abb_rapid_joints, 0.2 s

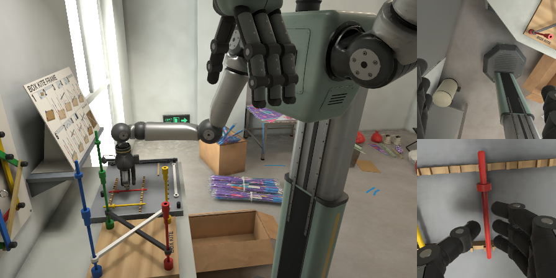R joints 14 6 34 79 -37 -95 111, 488 -447 58, -1 0 -100, -32 -95 0, 13, tips 0 -16 145, 23 15 147, 0 15 147, -23 14 147. L joints 163 35 -138 112 -76 51 -122, 440 259 603, 0 0 -100, 0 -100 0, 126, tips 0 76 145, 23 -74 147, 0 -74 147, -23 -74 147. Torso joints 912. Base. Camera 658 570 670, -44 -81 -38, -88 47 2
T_ROB_R: MoveAbsJ [13.9,6.3,34.3,78.5,-37.1,-94.9,111.0], vmax, fine, tool0;
T_ROB_R: g_MoveTo 12.9;
T_ROB_R: Set_thumb [0.0,-16.1,144.8];
T_ROB_R: Set_index [23.0,14.5,146.8];
T_ROB_R: Set_middle [0.0,14.5,147.0];
T_ROB_R: Set_ring [-23.0,14.4,146.6];
T_ROB_L: MoveAbsJ [163.1,35.1,-138.2,111.9,-75.8,51.4,-122.0], vmax, fine, tool0;
T_ROB_L: g_MoveTo 126.1;
T_ROB_L: Set_thumb [0.0,75.7,144.9];
T_ROB_L: Set_index [23.0,-74.1,146.5];
T_ROB_L: Set_middle [0.0,-74.1,146.5];
T_ROB_L: Set_ring [-23.0,-74.1,146.5];
Set_torso [912.1];
Set_base [0.0,0.0,0.0];

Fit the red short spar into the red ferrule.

T_ROB_R: MoveAbsJ [13.6,6.6,33.7,77.8,-36.7,-94.0,111.3], vmax, fine, tool0;
T_ROB_R: g_MoveTo 13.1;
T_ROB_R: Set_thumb [0.0,-15.7,145.0];
T_ROB_R: Set_index [23.0,13.9,146.8];
T_ROB_R: Set_middle [0.0,13.7,147.0];
T_ROB_R: Set_ring [-23.0,13.7,146.6];
Set_base [-0.1,0.1,0.0];
